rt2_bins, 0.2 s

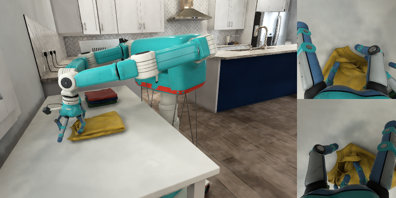R 557 -121 38, 6 -5 -100, -77 64 -8, 56, tips 0 -35 123, 96 0 108, 0 35 123, -96 0 109. L 612 4 42, 16 -14 -98, 75 -63 21, 56, tips 0 35 123, 96 0 109, 0 -35 123, -96 0 108. Base. Camera 767 710 374, -61 -72 -32, -75 66 -6

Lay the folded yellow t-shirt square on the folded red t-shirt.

0 134 125 128 126 126 128 143 128 128 128 128 128 128 128 128 128 128 128 128 134 127 129 125 124 128 142 128 128 128 128 128 128 128 128 128 128 128 128 128 128 128
